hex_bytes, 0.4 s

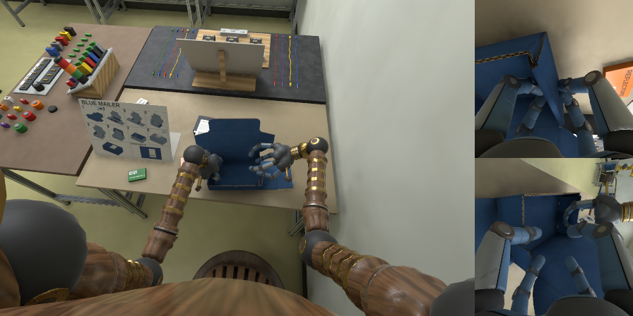R 87 906 490, -84 54 2, -39 -62 68, 72, tips 0 -44 178, 47 0 179, 0 47 179, -41 1 177. L -130 979 498, 10 95 28, -82 24 -52, 21, tips 0 20 172, 21 -12 169, 7 -21 174, -13 11 170. Base. Camera 1020, 0 87 50, 100 0 0

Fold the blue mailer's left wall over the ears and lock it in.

80080080080080080093C8007E38098008008008008008007BA7F781080E7D77AE7E079E751DDC80086481A86E7DB81B81975E82F78E829830800800800
